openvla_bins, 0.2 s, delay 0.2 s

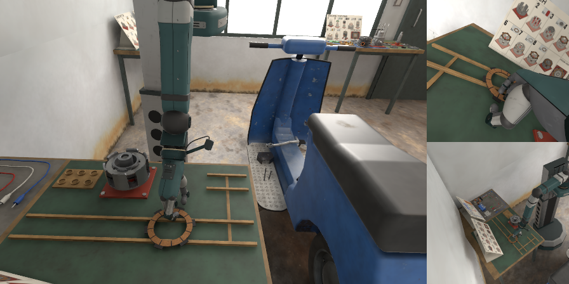R -87 182 621, 15 86 50, -31 52 -80, 17, tips 17 25 107, 17 70 107, 6 44 74. Base. Camera 499, 3 -83 -55

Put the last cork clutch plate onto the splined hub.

127 129 128 128 128 128 46 128 128 128 128 128 128 128 128 128 128 128 128
